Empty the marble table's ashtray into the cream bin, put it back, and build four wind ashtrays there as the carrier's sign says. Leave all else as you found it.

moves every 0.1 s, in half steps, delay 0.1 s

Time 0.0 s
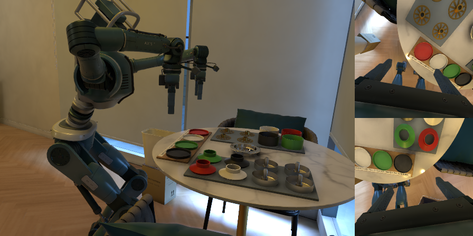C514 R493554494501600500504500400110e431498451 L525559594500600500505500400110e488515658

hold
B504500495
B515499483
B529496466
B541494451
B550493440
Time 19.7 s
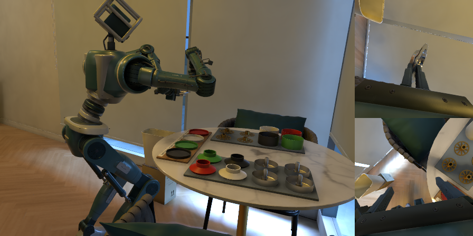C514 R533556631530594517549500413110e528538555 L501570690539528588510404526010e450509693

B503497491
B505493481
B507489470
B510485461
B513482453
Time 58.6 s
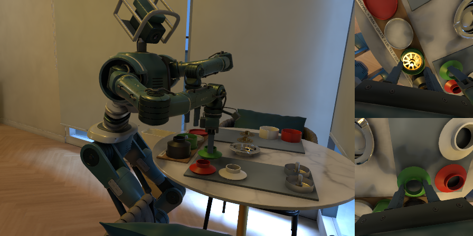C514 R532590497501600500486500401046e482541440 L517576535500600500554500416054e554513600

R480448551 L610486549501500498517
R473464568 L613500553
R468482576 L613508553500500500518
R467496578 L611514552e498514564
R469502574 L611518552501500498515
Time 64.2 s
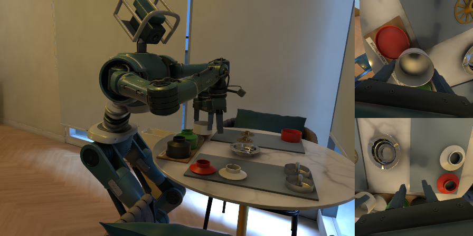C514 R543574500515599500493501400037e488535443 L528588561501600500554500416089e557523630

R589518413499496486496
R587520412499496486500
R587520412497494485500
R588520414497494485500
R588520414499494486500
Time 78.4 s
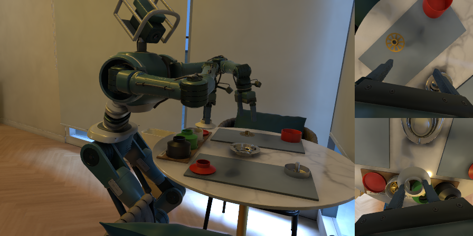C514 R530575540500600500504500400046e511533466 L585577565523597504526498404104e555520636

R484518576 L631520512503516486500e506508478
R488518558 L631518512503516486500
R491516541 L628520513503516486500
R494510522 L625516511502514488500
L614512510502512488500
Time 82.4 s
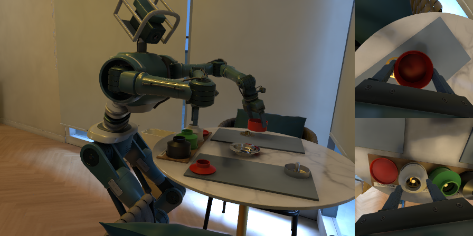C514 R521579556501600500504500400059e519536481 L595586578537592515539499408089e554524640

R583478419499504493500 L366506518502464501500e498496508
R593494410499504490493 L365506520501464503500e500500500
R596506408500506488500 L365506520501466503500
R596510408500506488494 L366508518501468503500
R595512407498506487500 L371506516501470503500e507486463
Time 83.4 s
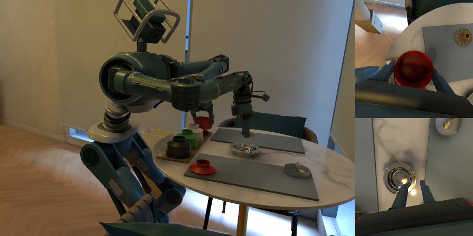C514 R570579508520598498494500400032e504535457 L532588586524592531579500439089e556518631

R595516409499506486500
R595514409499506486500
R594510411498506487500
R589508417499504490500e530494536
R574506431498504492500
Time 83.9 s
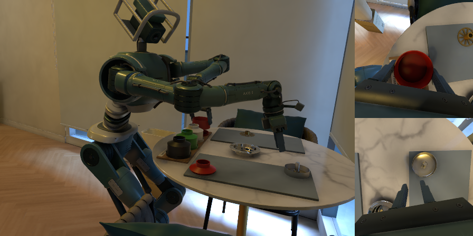C514 R595583483529596497488500401032e506537460 L531588586524592531579500439089e556518630

R556500449
R534498473499502495500
hold
hold
hold
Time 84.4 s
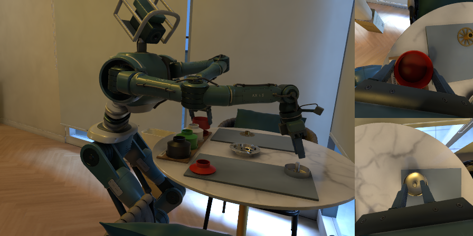C514 R605583474533594496486500401032e512536467 L531588586524592531579500439089e556518630

hold
hold
R500518500 L493502492
R501534498 L486508485
R501544498 L487514483
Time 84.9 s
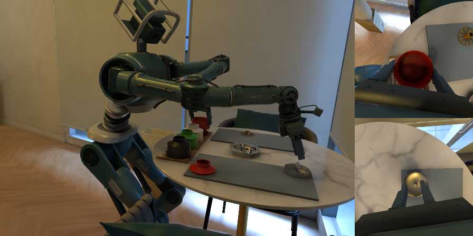C514 R605586474533594495486500401032e512536467 L530589585524592531580500439089e556518629

R500542500 L491518488
R499534502 L494520494
R500524500500498500476 L498520499
R500512500 L500520500
L500516500500500500511
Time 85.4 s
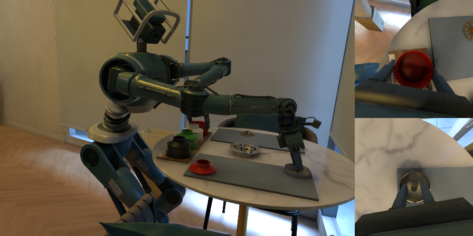C514 R605595474533594496487500401027e512541468 L528594583524592531579500439089e557522624

L500508500
hold
hold
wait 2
R499496502 L500496500
R496478507 L500474500
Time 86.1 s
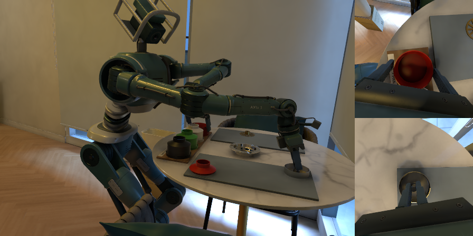C514 R605595474533594496487500401013e512542468 L528595583524592531579500439100e557523623

R489458519 L503450499498500499489
R470450549500498500500 L515424502496502502500
R449454577502496501500e479480465 L535414504493504508471
R438464596502496501500e480482470 L570440506489506512500
R432474604502496501500e489490482 L603476508486508513469
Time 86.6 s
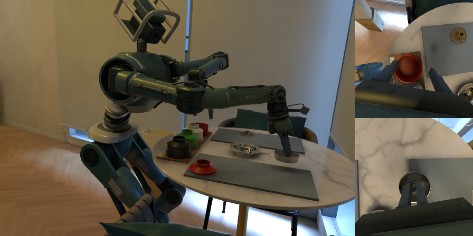C514 R597584486533594496489500401013e508538462 L534579583521594527578500438078e555515632

R429484609501494503500e495496493 L620506511485510514500
R430486607501494503500e500492500 L621524509482510515479
R430488610502494501500 L621534509482510515500
R429490612502494501500 L620536511482510515500
R428494611501494503500 L616534511485510514500
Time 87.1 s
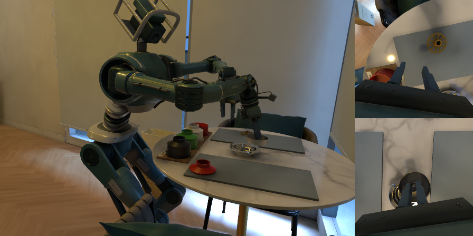C514 R578580514533594498493500400013e507536461 L565582586508599510572501431043e549521653

R430494610501494503500 L606530508487508511500e505518496
R431496608500494500500 L587522506490506506500e508510486
R429496609500494500500 L564512504494504503500
R429498609e533498563 L534506501496502502500
R432496607502496501500e533494572
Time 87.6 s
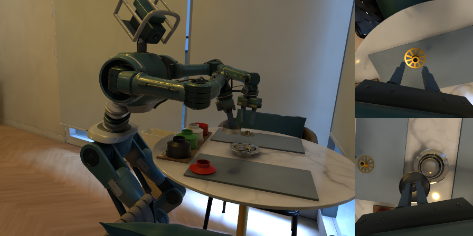C514 R559579544533594499498500400013e514536471 L589588588500600500568500427043e550526652

R430500607502494501500e531496575 L500502500
R431500606500494500500
R434498600500496500500
R439498594500496500500
R453500574
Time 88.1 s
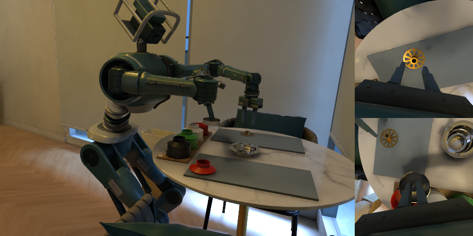C514 R542578570533594501502500400013e522535494 L589588588500600500568500427043e550526652

R464500555500498500500
R481500529502498501500
hold
R500498500
hold
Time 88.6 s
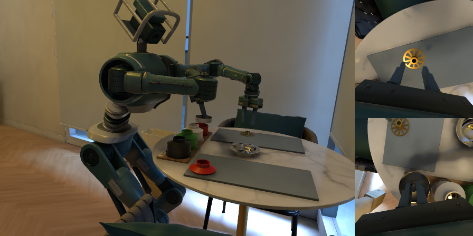C514 R534579582533594502504500400013e523535506 L589588588500600500568500427043e550526652

hold
hold
R488504500 L500518500
R477508501 L500538500
R475514500 L500550500
R479518500 L503548499
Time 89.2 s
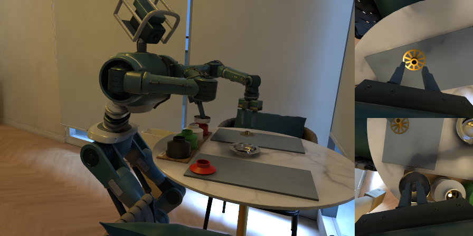C514 R531579582533594502504500400013e523536506 L589592588500600500568500427043e550528651

R488522500 L500540500
R497524501 L500526500500502500475
R500530500 L500512500
R500534500e499508497 L500504500
R498536499
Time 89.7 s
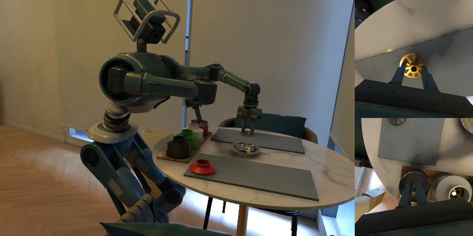C514 R529586582533594502504500400013e523539506 L589601588500600500568500426035e551531651

R500532500
R500524500
R500514500500500500513 L500498500
L499486502
L496470500
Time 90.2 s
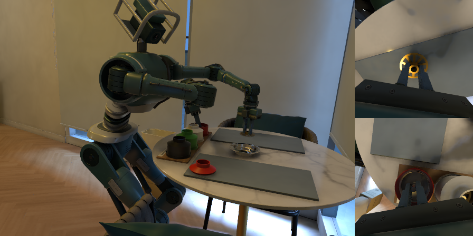C514 R529593582533594502504500400013e523542506 L589601588500600500568500426022e551531651

L479458500
R500496500 L462452499
R500474500 L440454500
R500448496499500502507 L426462501
R499424477500504504500 L416472503e482480527
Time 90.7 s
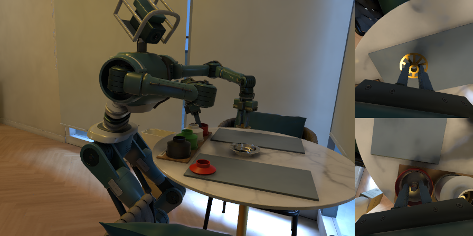C514 R529591582533594502504500400026e523541506 L581590588500600500568500426022e548527655

R498412451501508507507e502434453 L411480502
R496426415502510508500e492438417 L409484499e489492512
R493452388501510510509 L410488500e488496516
R492480373500512512500 L410492500
R492498369500512512509 L412494501
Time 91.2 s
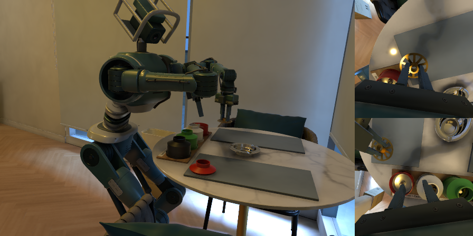C514 R528573565527596501498501400048e521529489 L557585588500600500568500426022e544524661

R492512369502512513500 L421496501
R492518369502512513510 L433498501
R492522369499512513500 L449498501
R491524371499514513500 L461500501
R492526373502514513500 L478500502
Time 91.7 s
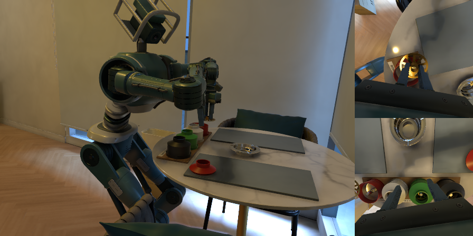C514 R526574533518598500488502401067e503535456 L538584588500600500568500426022e543524663

R493526372500512512500
R493526372500512512500
R493526374501512510500e394498451
R494522377500510509500e405494464
R494516386500508509500e420494475
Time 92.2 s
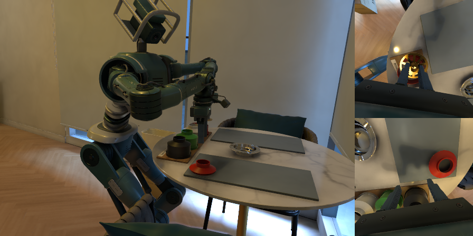C514 R524582494506600500475502403067e474538436 L535584588500600500568500426022e543524663

R496510406499506506500
R497506432498504503500
R497502464499502502500
hold
hold
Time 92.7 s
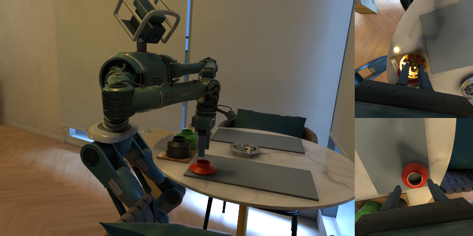C514 R523584472500600500470500405067e459537432 L535584588500600500568500426022e543524663

hold
R503516499 L485502487
R504532498 L471504474
R501542498 L467508472
R498540499 L472510477
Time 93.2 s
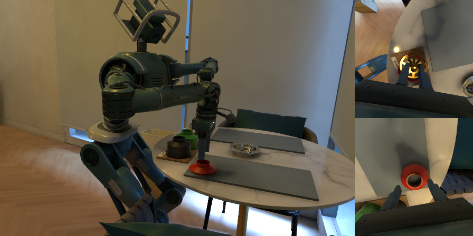C514 R523587472500600500470500405067e459538432 L533584586500600500568500426022e546523659

R500532500 L479514484
R500522500500500500468 L490514490e508496482
R500512500 L495518497e503500490
L498522499
L500530500
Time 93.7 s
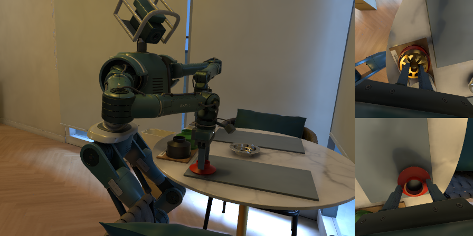C514 R524595472500600500470500405058e459540432 L527588582500600500568500426022e549524652

L500536500
L500530500
R499496502 L500518500500500500514
R501476505 L500508500
R503452515
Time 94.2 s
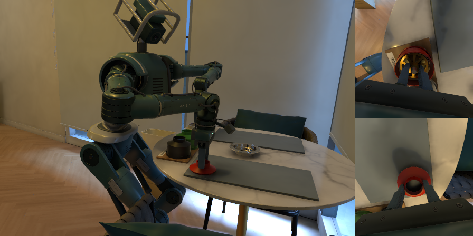C514 R523595472500600500470500405047e459540432 L527596582500600500568500426024e550528652

R508436543e535482506
R510430575e559478510 L500494500
R513438599 L502474501
R512450613 L506448501500500500524
R511458619 L527422501
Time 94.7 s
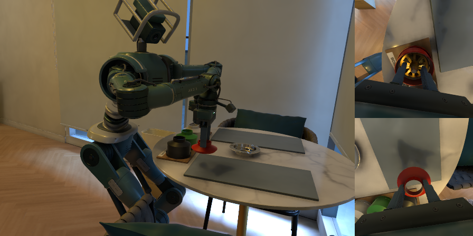C514 R525580487501600499470500405047e471536435 L527594582500600500568500426036e550527652

R511468622 L551408504501500498540
R513476623 L575406506500500500540
R515480624e601480581 L591410506500500500540
R514484625 L604418507500500500540e489470507
R514488625 L609428507500500500538
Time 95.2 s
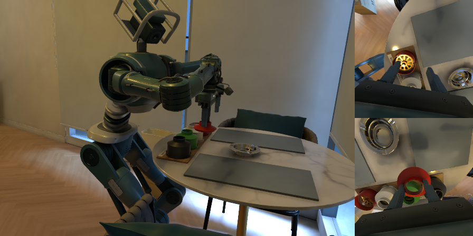C514 R528571520501600499470500405047e499532452 L543570583500600500568500426072e546518657

R516494626 L611444508
R516500626500500500500 L607460506
R514506625 L589480505
R514514625 L565496503
R513524618 L536504502
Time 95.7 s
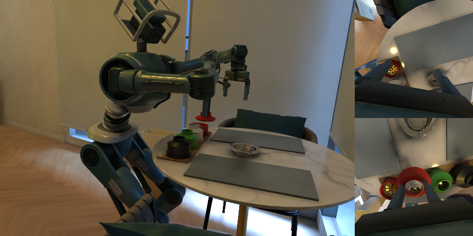C514 R532570554500600499470499405047e519529481 L570556585499600499568500426110e547514654

R513532606 L512504500
R510538579
R508536551
R505524524
hold
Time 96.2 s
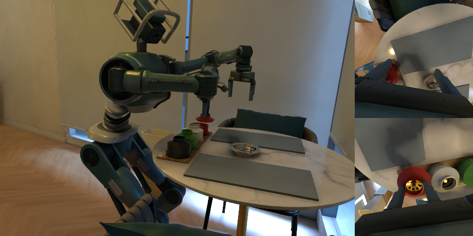C514 R534578579500600499470499405047e524532505 L575557585500600500568500426110e547515653

hold
hold
hold
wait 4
R482502503
R467506509
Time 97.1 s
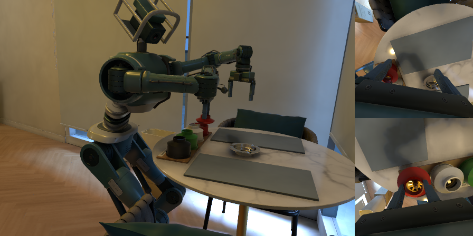C514 R534579580500600500470500405047e524533505 L575557585500600500568500426110e547515653

R466514508e501500507
R475518507 Le498492499
R486520504
R495522501
R500524500
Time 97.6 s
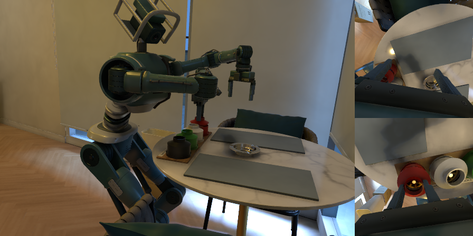C514 R527583582500600500470500405047e524534506 L575557585500600500568500427110e547514653

R501524498
R500522500
R501526498
R501528498
R498522499
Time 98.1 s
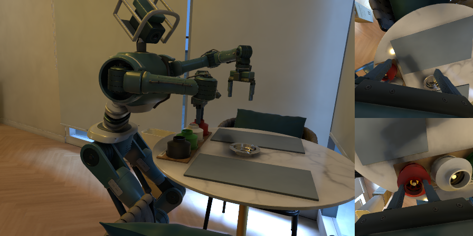C514 R527586582501600500470500405047e523535506 L575557585500600500568500426110e547514653

R500506500
R500490500
R500486500 L502498501
hold
hold
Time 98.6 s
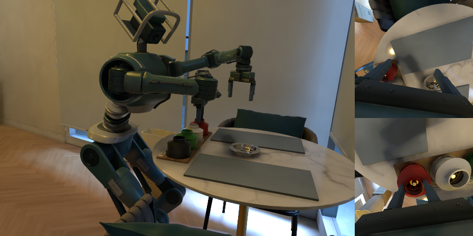C514 R528585582500600500470500405047e523535506 L575557585500600500568500427110e547514653

hold
R500504500
R500510500500500500517
hold
hold
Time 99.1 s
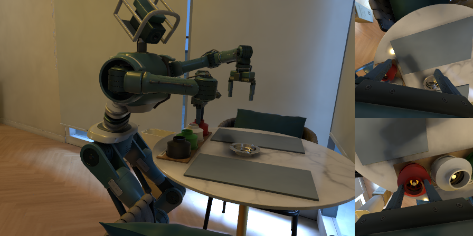C514 R527586582500600500470500405055e523535506 L575557585500600500568500426110e547514653

hold
R501496498500500500505
R500476496
R501452489500500500518
R504432468
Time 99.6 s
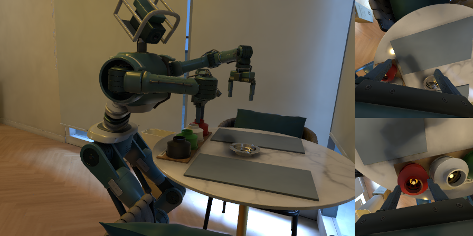C514 R528584581500600500470500405069e523535506 L575557585500600500568500426110e547514653

R508422442500500500533
R509422420e489452427
R510428406e479438412
R511440405e473450411
R510454409e465452416
